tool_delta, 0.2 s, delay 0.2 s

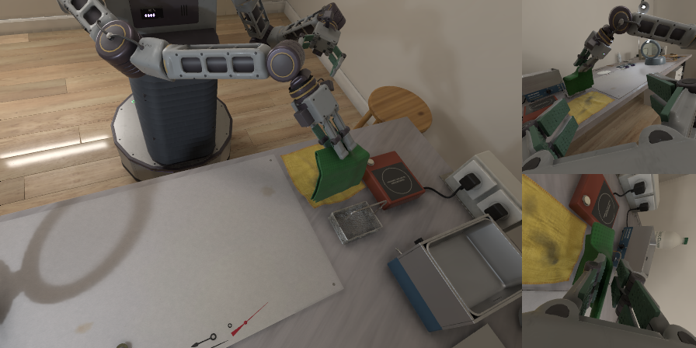R 265 523 447, 67 59 -45, 29 -77 -57, 20. L 245 538 778, -30 7 -95, -95 -15 29, 112. Camera 691, 12 82 55, 99 -15 0

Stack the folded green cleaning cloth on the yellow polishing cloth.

R525502524500501500480 L500500500500500500500
